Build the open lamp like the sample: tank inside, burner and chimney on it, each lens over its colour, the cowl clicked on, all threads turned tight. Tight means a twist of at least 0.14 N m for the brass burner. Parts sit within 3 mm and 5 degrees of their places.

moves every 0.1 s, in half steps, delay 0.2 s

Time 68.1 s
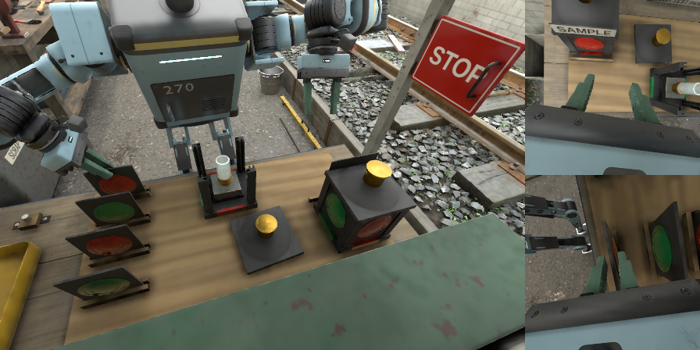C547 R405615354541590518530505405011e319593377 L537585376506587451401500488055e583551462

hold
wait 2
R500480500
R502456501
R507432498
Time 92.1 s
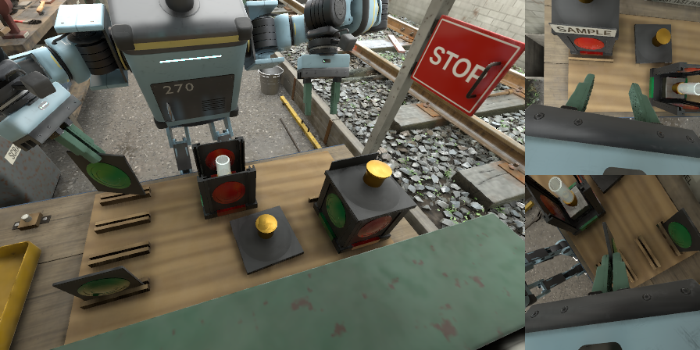C547 R423584336545589499490504401004e333572359 L537585376506587451401500488055e583550462

R574470530500538500500e568460464
R582476533500538500500
R584482533500540500500
R585486536500540500500
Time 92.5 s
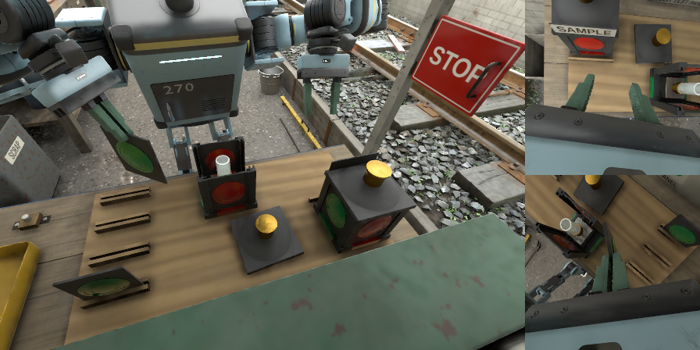C547 R438576341542589485462503408004e345566351 L537585376506587451401500488055e583551462

R587488537498538499500
R589488537498538499500
R589490537500540500500
R586492538500540500500e611434511
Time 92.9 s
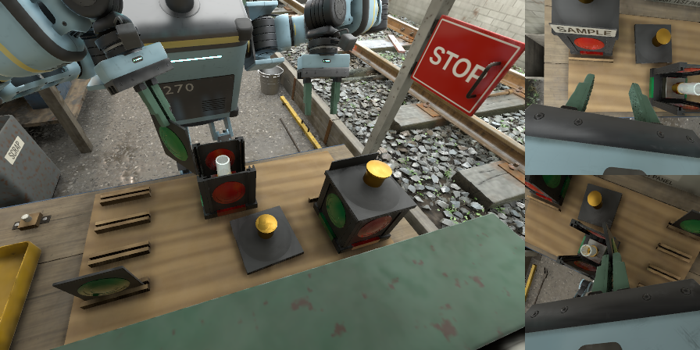C547 R456573349536589472437502422004e366557345 L537585376506587451401500488055e583551462

R584492538500538500500e604428524
R582492537498538499500e604440530
R580498537498538499500e602438542
R572502531497536501500e590448544
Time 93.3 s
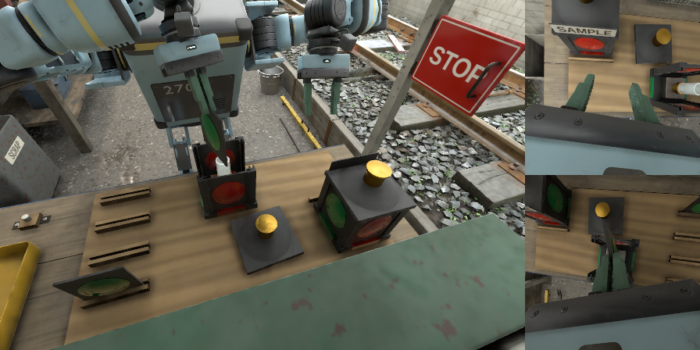C547 R475572357526589463417501444004e390544346 L537585376506587451401500488055e583551462

R560508527500532500500e582472539
R538518519500524500500
R518526508500514500500
R506518502
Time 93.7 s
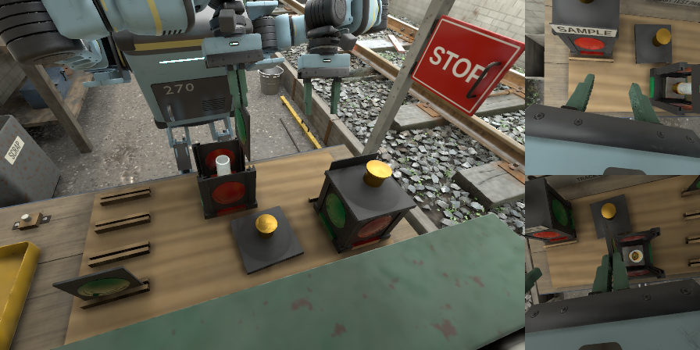C547 R490573364515589457406500467004e410534355 L537585376506587451401500488055e583551462

hold
hold
hold
R500500500
R500504500498502499500
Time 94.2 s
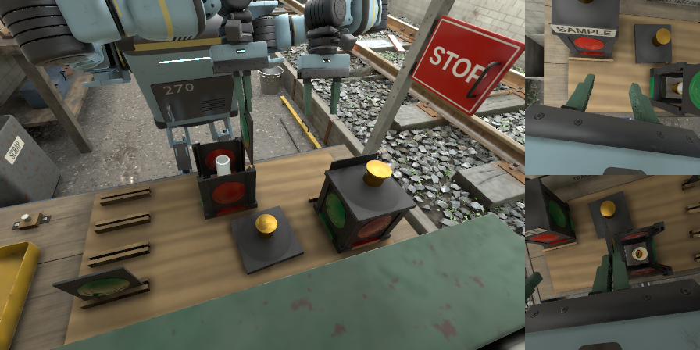C547 R491576364513589456404500471004e414535356 L537585376506587451401500488055e583551462

R498508499
R498510499
R498512499
R500512500
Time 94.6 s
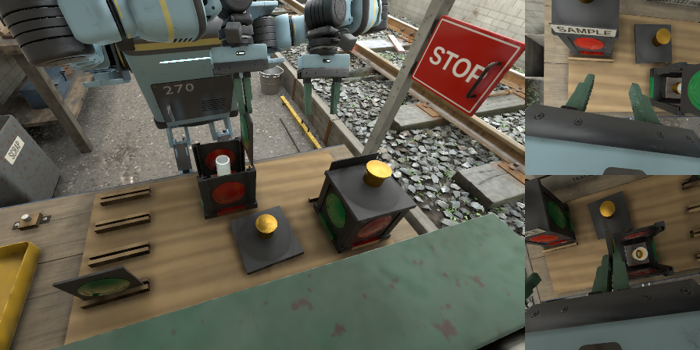C547 R491577364513588455404500472004e414535356 L537585376506587451401500488055e583551462

R500512500
R500510500
R500506500
hold
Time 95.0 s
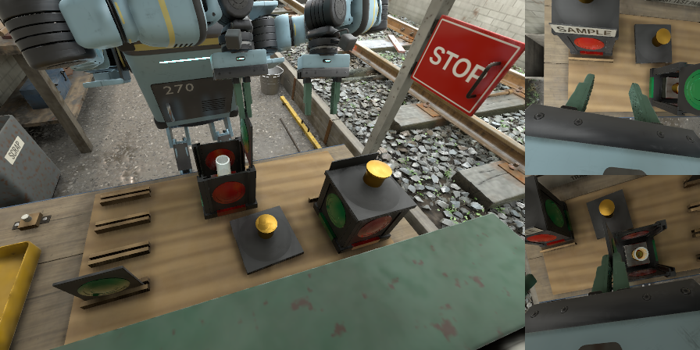C547 R491580364513588455404500472004e414537356 L537585376506587451401500488055e583551462

hold
R500518500
R500542500
R501564498
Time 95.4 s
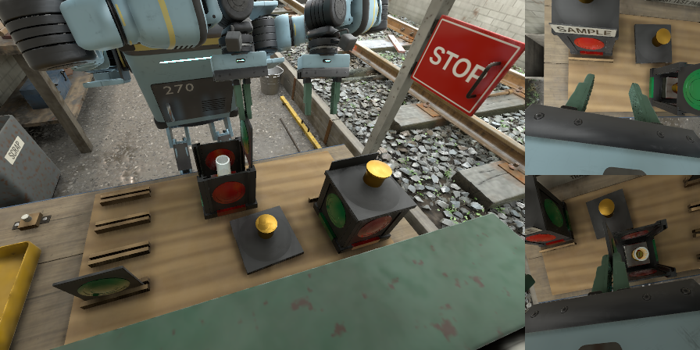C547 R491581364513588455404500472004e414537355 L537585376506587451401500488055e583551462

R501578498499500502500
R501582498
R501580498
R499568497
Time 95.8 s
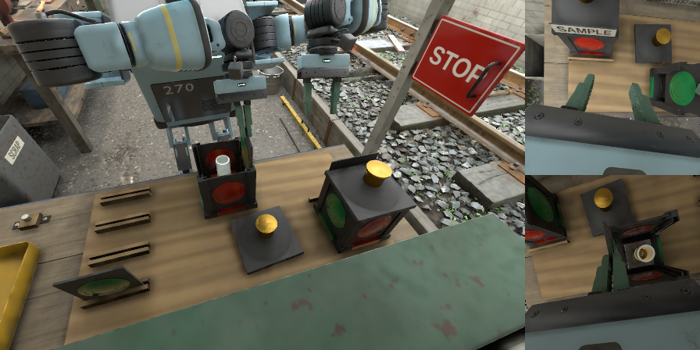C547 R491596364513588455404499471004e415543353 L537585376506587451401500488055e583551462

R499552497
R501534498
R501524496
R501512496
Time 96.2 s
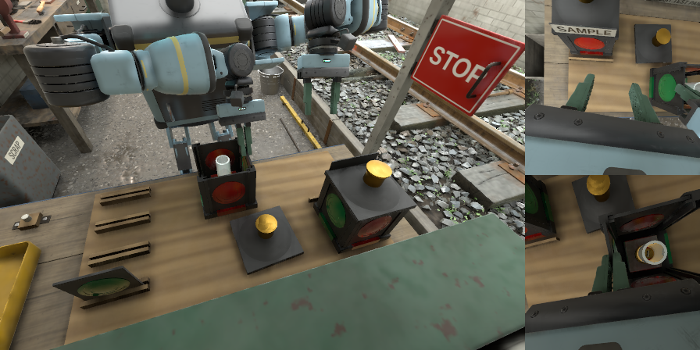C547 R491608364513588455404499471004e417551352 L537585376506587451401500488055e583551462

R499506496
hold
hold
R501500498
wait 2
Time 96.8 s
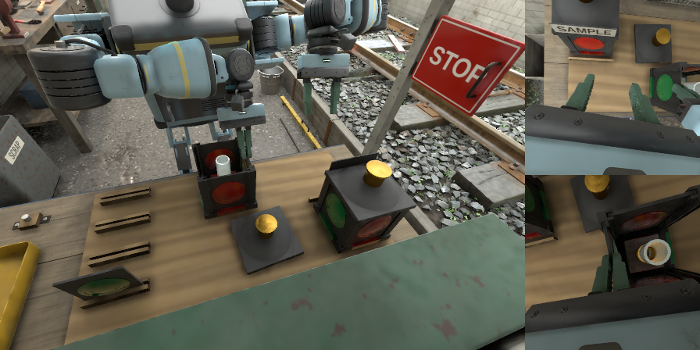C547 R491611364513588455404499471004e417553351 L537585377506587451401500488055e583551462

hold
R500500500
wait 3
R500500500500500500520
hold
hold
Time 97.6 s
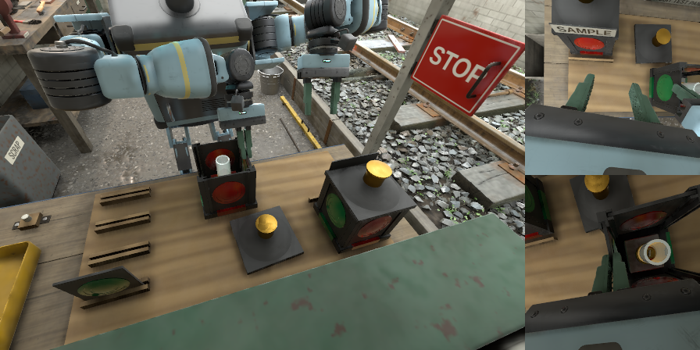C547 R491611364513588455404499472004e417553351 L537585376506587451401500488055e583551462

hold
hold
hold
R501482498
R498466495500502500500
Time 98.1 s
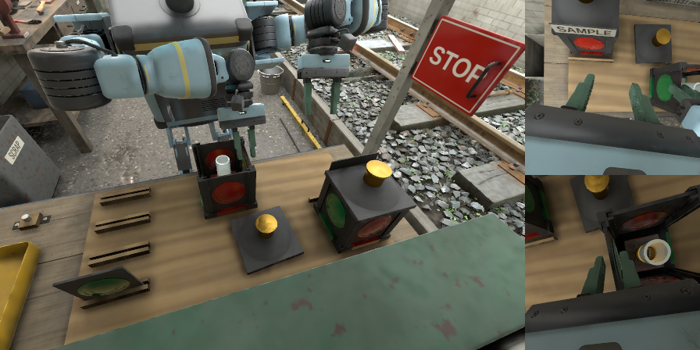C547 R491611364513588455404499472024e417553351 L537585376506587451401500488055e583551462

R486462480500512500500
R472466465499526502500
R458478449499534502500
R449490440499536502500
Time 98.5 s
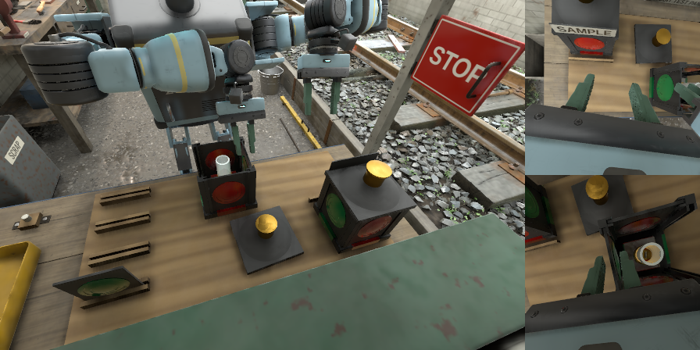C547 R490605363511588455403499475024e416550351 L537585376506587451401500488055e583551462

R445496432499538502500
R444496430499538502503
R443498432499538502500e463490491
R443498432497538501500e463474498
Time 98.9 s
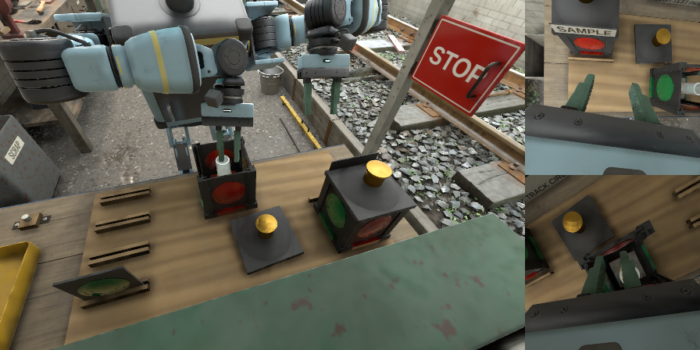C547 R480602350498588453400498502024e409549349 L537585376506587451401500488055e583551462

R443498433497538501500e465478498
R443498433499538502500e466494494
R445496432500538500500e470500494
R445500432499538502500e473496497
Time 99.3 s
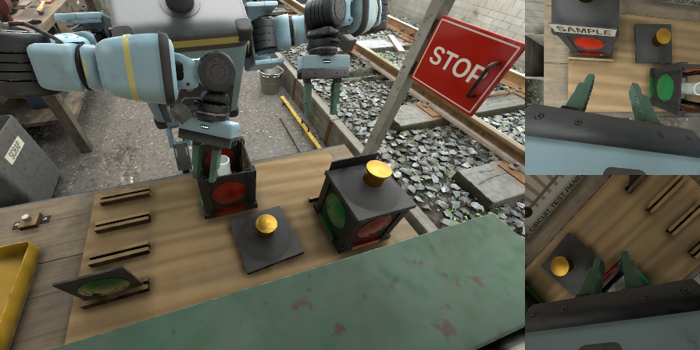C547 R467602335483588455405497530027e401546348 L537585376506587451401500488055e583551462

R443500433499538502500e477494498
R445496434497538501500
R445498434499538502500
R445500434499538502503e493492502
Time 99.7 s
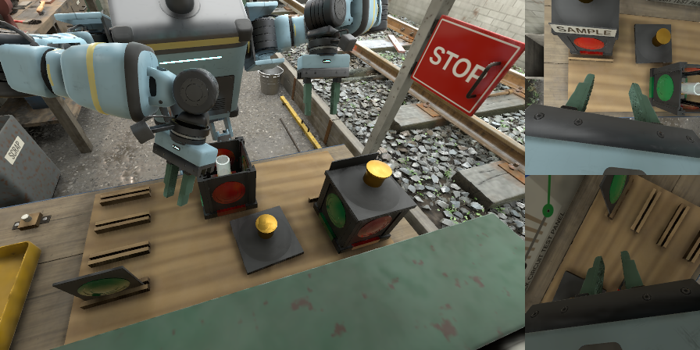C547 R457601322472587461415496553027e395545347 L537585376506587451401500488055e583551462

R445498434499538502500e494488504
R446494435497538501500
R448500437499538502500
R449506440499536502500
